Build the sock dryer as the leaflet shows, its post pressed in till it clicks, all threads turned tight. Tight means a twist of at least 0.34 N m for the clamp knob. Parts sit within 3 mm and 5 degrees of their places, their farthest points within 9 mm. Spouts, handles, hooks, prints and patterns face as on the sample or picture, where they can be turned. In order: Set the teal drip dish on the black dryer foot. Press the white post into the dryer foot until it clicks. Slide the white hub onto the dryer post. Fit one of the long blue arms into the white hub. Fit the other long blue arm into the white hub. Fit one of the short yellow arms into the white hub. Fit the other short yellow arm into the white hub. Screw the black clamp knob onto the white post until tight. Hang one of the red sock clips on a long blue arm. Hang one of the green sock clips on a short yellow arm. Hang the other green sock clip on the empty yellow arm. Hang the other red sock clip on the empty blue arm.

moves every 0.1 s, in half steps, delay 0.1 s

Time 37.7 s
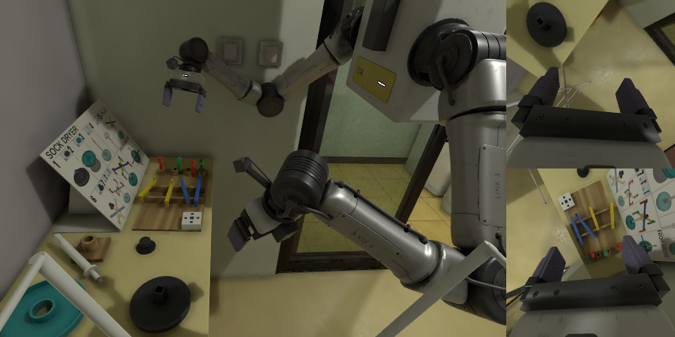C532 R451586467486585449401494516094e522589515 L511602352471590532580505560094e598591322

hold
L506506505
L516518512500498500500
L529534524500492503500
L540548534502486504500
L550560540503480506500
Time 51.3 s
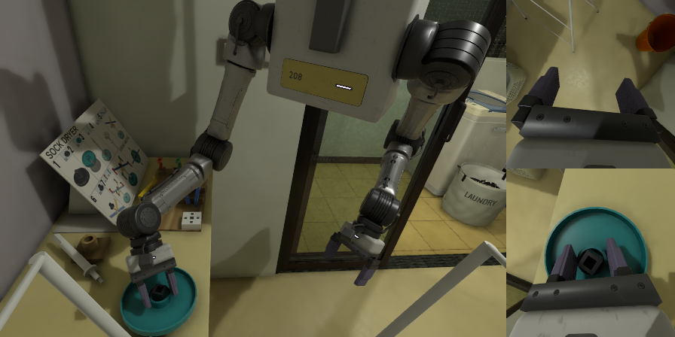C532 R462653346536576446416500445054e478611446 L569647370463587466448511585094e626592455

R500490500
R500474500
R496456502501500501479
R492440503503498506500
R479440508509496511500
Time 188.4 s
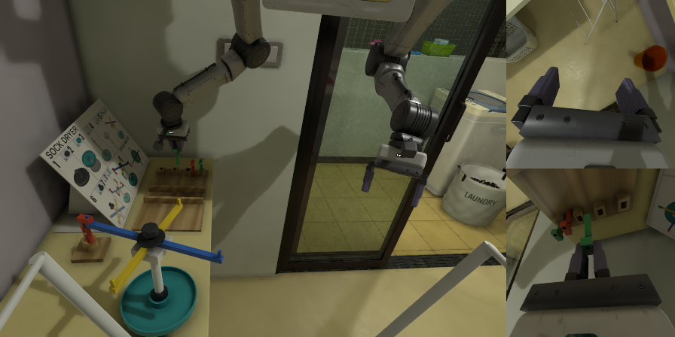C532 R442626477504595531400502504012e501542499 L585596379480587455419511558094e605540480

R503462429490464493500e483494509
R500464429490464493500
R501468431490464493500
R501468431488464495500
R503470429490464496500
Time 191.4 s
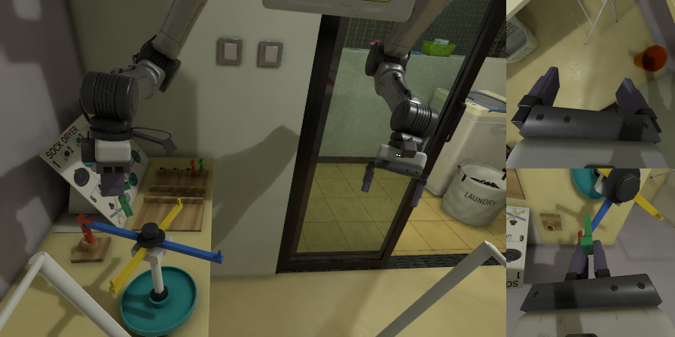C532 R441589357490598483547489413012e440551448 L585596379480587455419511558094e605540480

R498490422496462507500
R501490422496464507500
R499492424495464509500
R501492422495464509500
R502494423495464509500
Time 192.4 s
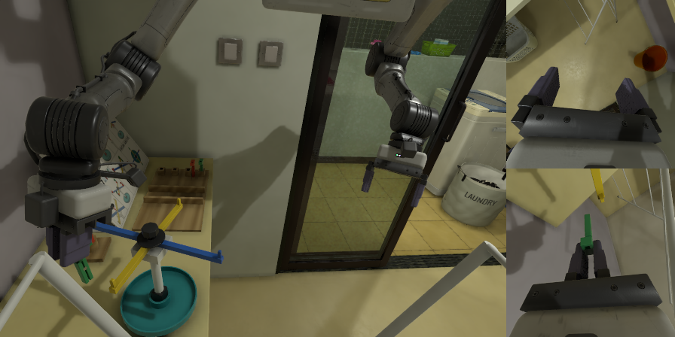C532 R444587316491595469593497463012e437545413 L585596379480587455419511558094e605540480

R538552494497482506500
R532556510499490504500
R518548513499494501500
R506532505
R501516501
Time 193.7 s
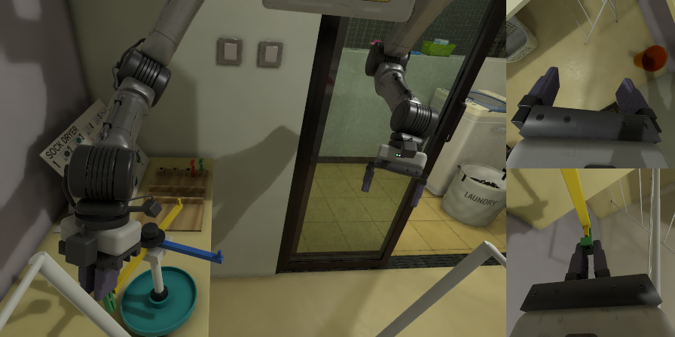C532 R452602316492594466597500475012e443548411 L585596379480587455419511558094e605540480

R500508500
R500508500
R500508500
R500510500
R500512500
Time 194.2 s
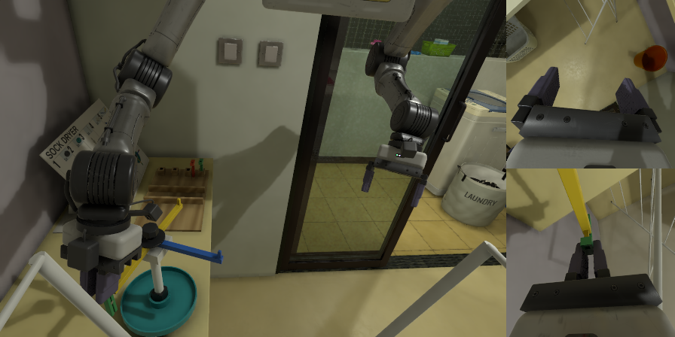C532 R452604316492594467597500475012e444549411 L585596379480587455419511558094e605540480

R500512500
R500510500
R500510500
R500508500
R500504500
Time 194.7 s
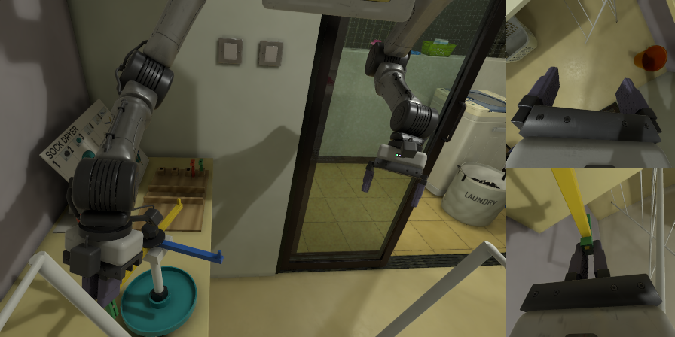C532 R452607316492594466597500475012e444549411 L585596379480587455419511558094e605540480

hold
hold
R500500500
hold
hold
hold
R500500500500500500513
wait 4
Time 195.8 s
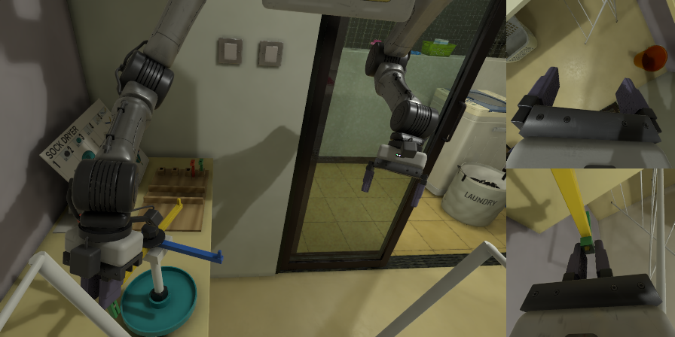C532 R452607316492594467597500475021e445549411 L585596379480587455419511558094e605540480

hold
R500494500
R500478500
R500464506500498500518
R501456523501498501500
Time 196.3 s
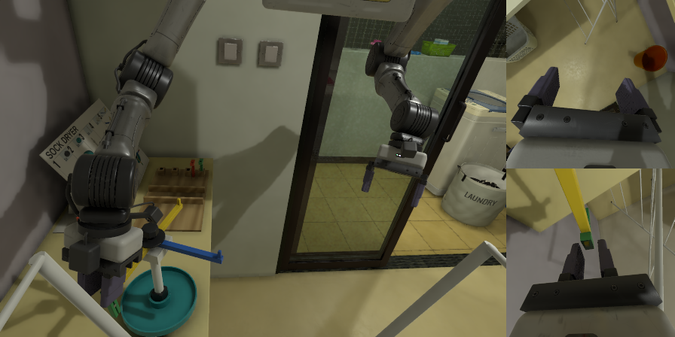C532 R452604316492594466597500476025e444549411 L585596379480587455419511558094e605540480

R505458548503494500500
R508464578506484500500
R509472600508476500500
R511480610511468500500
R512488611511464500500
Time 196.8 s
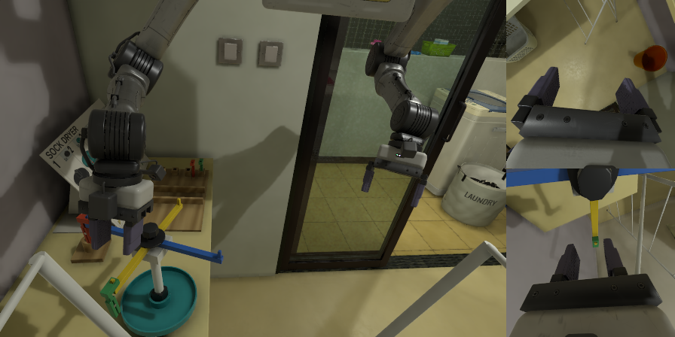C532 R453594334496595470599501489043e435547425 L585596379479587455419511558094e605540480

R512494614510462498500
R512500617510462498500
R511506616508462500500
R509512614507462498500
R509516614506462497500
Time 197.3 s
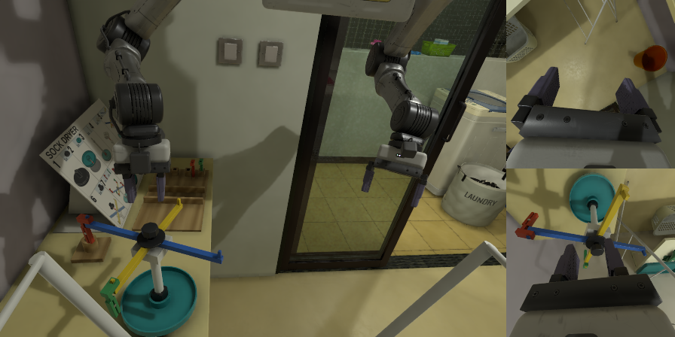C532 R456594365505597478597501524043e421537446 L585596379479587455419511558094e605540480

R508520613506464497500
R509524611506464497500
R509528611504462496500
R508530610501462496500
R508532610501464496500
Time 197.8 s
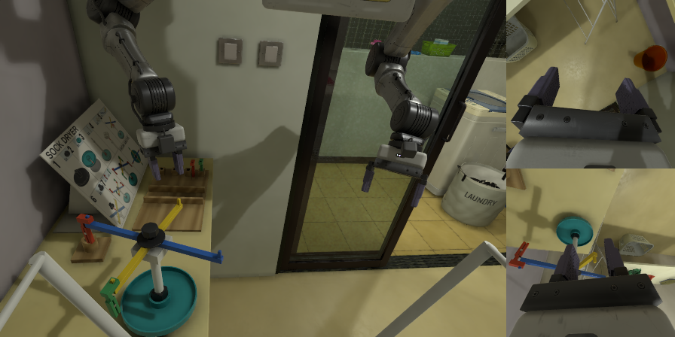C532 R458600395514598485583496556043e411520462 L585596379479587455419511558094e605540480

R508534607501464496500
R505534607501462496500
R506536609498462496500
R506536609497464494500
R506538609497464494500
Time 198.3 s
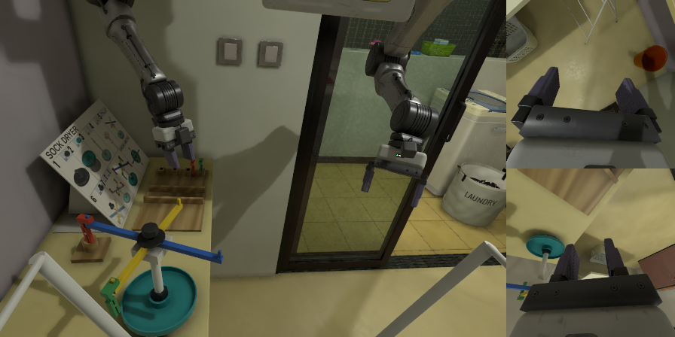C532 R460609425522597491559494581043e407508469 L585596379479587455419511558094e605540480

R503538606497464494500
R505538607497464494500
R505536607496464496500
R506536606494464495500
R506538606494466495500
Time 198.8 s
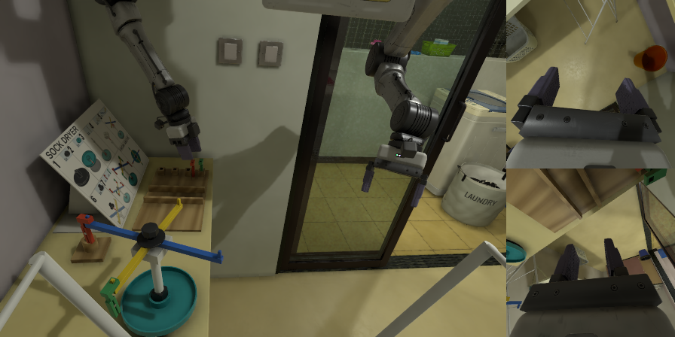C532 R461619454529596496528496596043e408506475 L585596379480587455419511558094e605540480

R503538603494468495500
R504536596494472495500
R504532582496482499500
R504526564499490499500
R502522542
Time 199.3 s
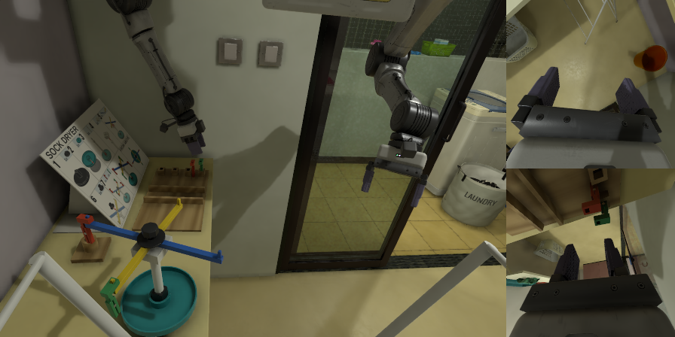C532 R462629479534594499504500600043e414509483 L585596379480587455419511558094e605540480

R500516521
R502508510
hold
hold
hold
hold
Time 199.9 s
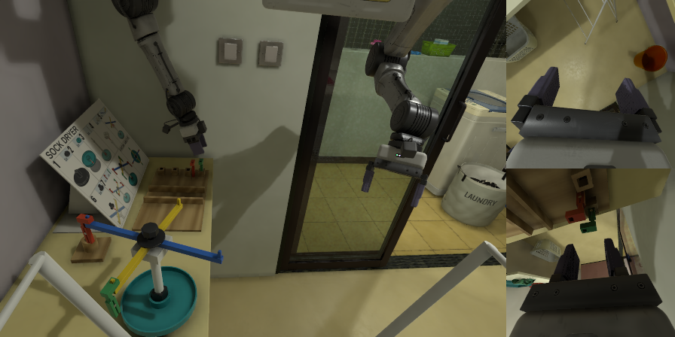C532 R462631483534594499503500600043e417512486 L585596379480587455419511558094e605540480

R501516499
R504534498
R507542498
R506542500499500501475
R504536501
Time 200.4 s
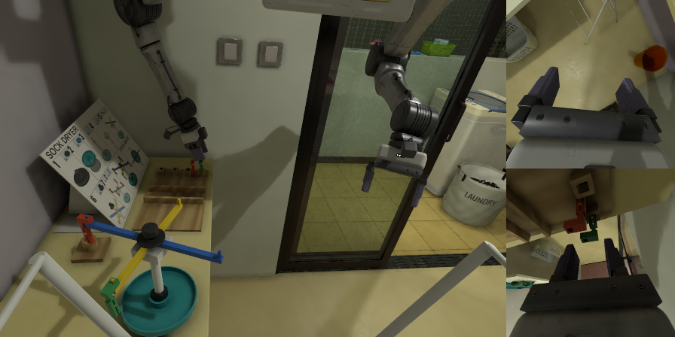C532 R463638483534594499503500600043e419517485 L585596379480587455419511558094e605540480

R504526501
R501512499
hold
hold
R500500500
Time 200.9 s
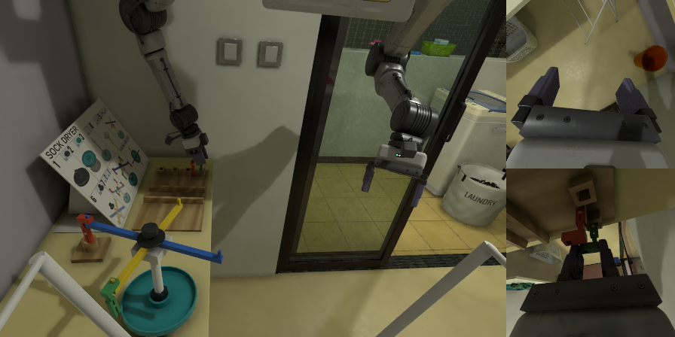C532 R463643483533594499503500600028e423522484 L585596379480587455419511558094e605540480

hold
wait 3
R500482500
R500464500
R500448494
R501440482
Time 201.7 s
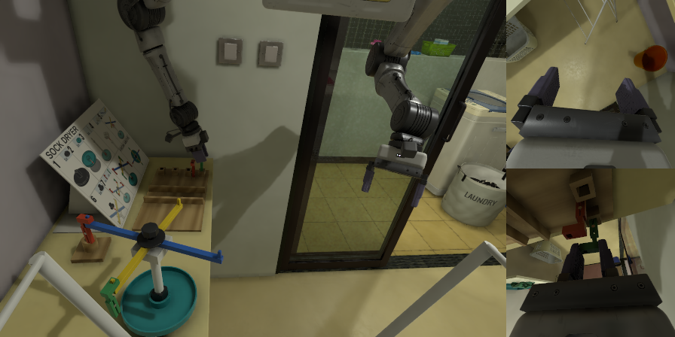C532 R463639483533594499503500600027e421519485 L585596379480587455419511558094e605540480

R504440455499502499500
R505444429497506497500
R507450409496508499500
R507456401496510499500
R508462396496508499500
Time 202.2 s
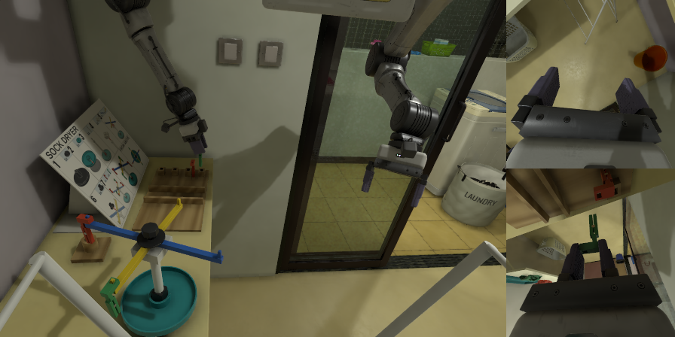C532 R465624469534594496507502600027e412508481 L585596379480587455419511558094e605540480

R508466396497508497500
R508468396499508499500
R508470396499510499500
R507470395500510500500
R507472395500508500500e494514468
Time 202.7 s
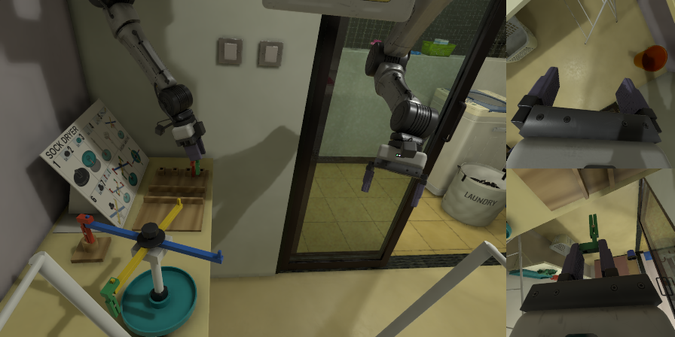C532 R467615441534593491515504599027e406507470 L585596379480587455419511558094e605540480

R505472394500508500500
R505472396500508500500
R504472395503508500500
R503472397504508501500
R503470397504506501500
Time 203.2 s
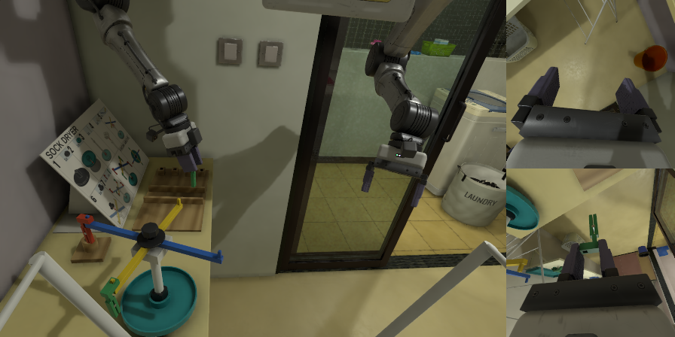C532 R469607413533594490523503597027e406512460 L585596379480587455419511558094e605540480

R501470398503506500500
R500472402501504501500
R500476411501502501500
R501484425500502500500
R502492442
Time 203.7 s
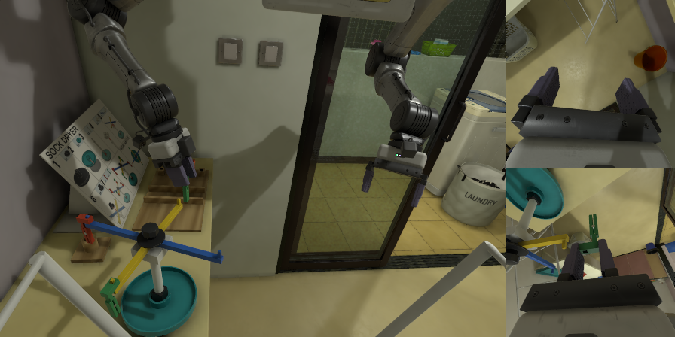C532 R469599386532594491527500596027e408520447 L585596379480587455419511558094e605540480

R501504466
R499512483
R500510494
hold
hold
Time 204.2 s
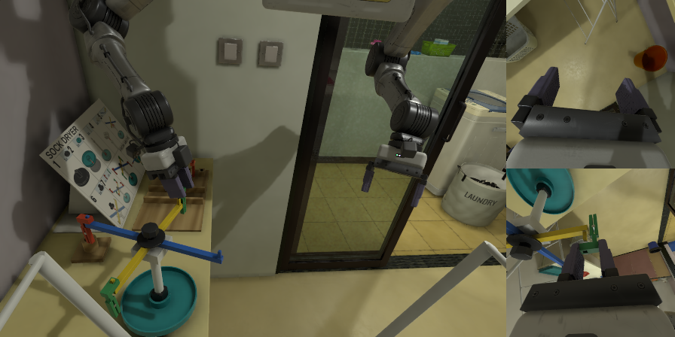C532 R470600377532594490527500596027e410524442 L585596379480587455419511558094e605540480

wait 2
R499504501
R497508503500498500500
R499508501
R500508500
R500508500
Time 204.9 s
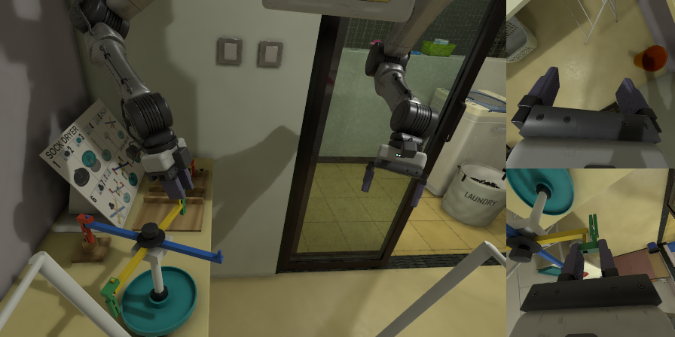C532 R469601378532594491527500596027e410524442 L585596379480587455419511558094e605540480

R500508500
R500508500
R499510501
R497510500
R497510500
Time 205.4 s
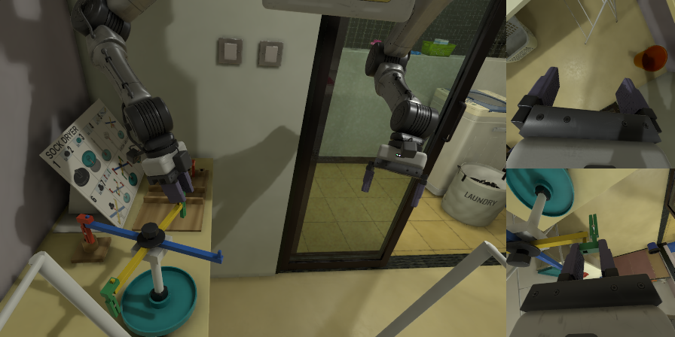C532 R469603378532594491526501596027e411525442 L585596379480587455419511558094e605540480

R497510500
R499512501
R499510501
hold
hold
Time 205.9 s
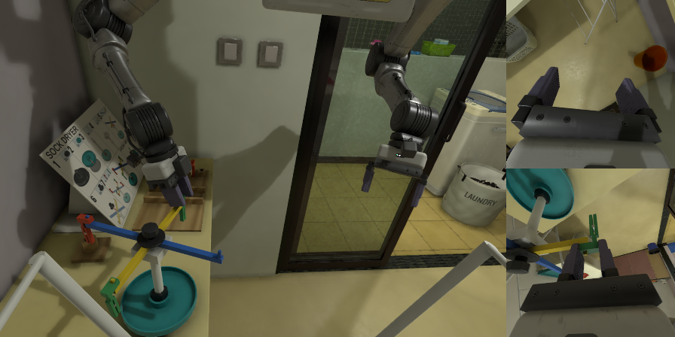C532 R469606378532594491527501596027e412526442 L585596379480587455419511558094e605540480

R500500500
hold
hold
hold
R500500500500500500513
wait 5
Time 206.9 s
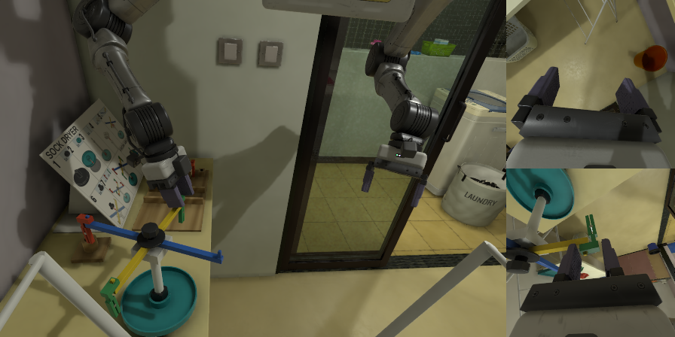C532 R469606378532594491527501596040e412526442 L585596379480587455419511558094e605540480

R500494500
R500480500
R499468504500500500503
R495468517
R492478539500498500500
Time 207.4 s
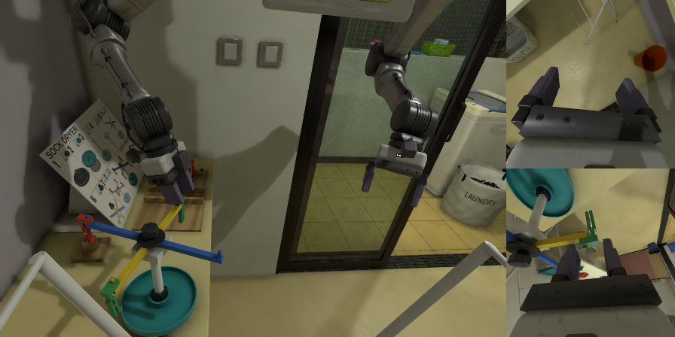C532 R469602378532594490527501596040e410524443 L585596379480587455419511558094e605540480

R489494566500496500500
R487508588500494500500
R486518604499492499500
R485524608499492499500
R485532608500492500500
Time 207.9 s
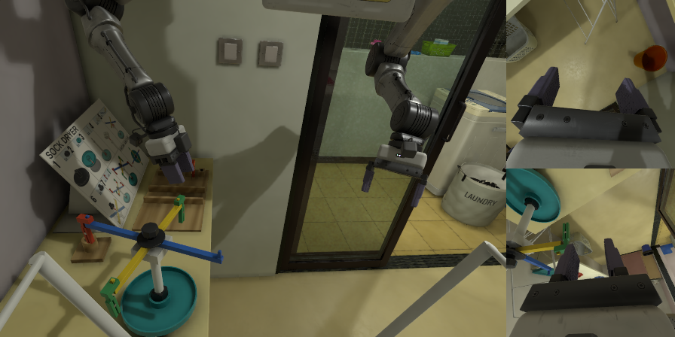C532 R466601397533594491522501597043e405514452 L585596379479587455419511558094e605540480

R486536607500492500500
R488538605500490500500
R489540604500490500500
R488542602500492500500
R488542605500492500500
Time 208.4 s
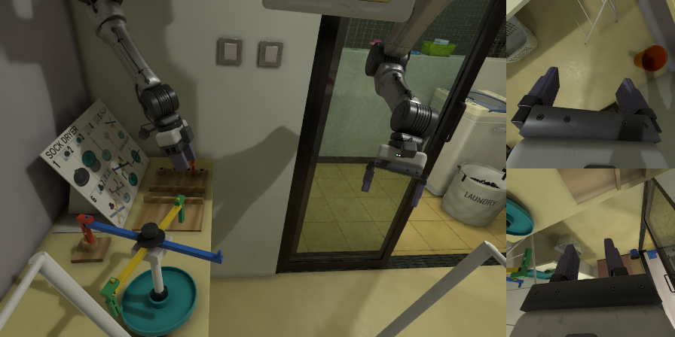C532 R462611425533594493514502599043e403506461 L585596379480587455419511558094e605540480

R489538607500492500500
R489536607500492500500
R488534605501490501500
R486532604501490501500
R486530604503492500500
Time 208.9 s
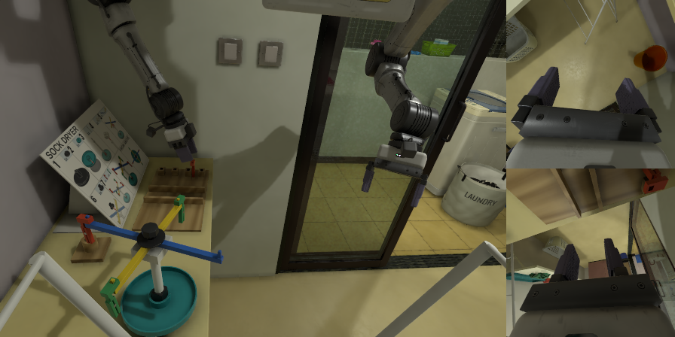C532 R458621454534594496506502600043e406506470 L585596379480587455419511558094e605540480

R486530598503492500500
R488528581
R491526560501496501500
R496524540
R499518518
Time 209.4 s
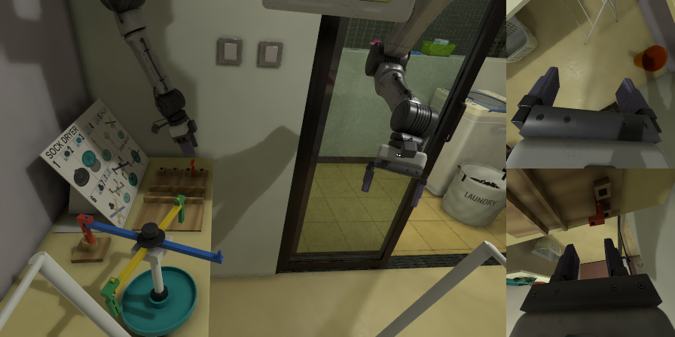C532 R455629477534594500500500600043e411509479 L585596379480587455419511558094e605540480

R500510508
hold
hold
hold
hold
R501516499
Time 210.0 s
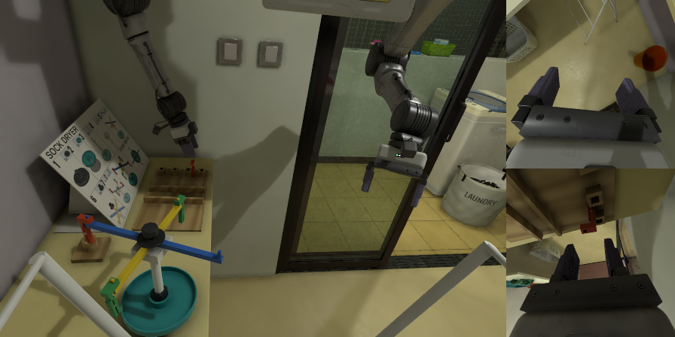C532 R455632480534594500500500600043e413510481 L585596379480587455419511558094e605540480

R504532498
R508542497
R506542500500500500475
R506536500
R503526500
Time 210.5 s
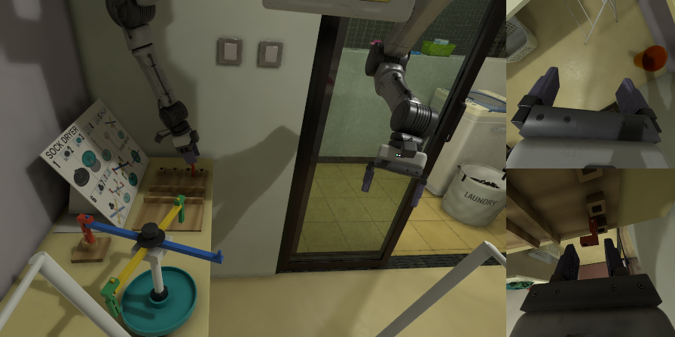C532 R456641480534594500500500600043e416518479 L585596379480587455419511558094e605540480

R500514500
R500504500
hold
hold
hold
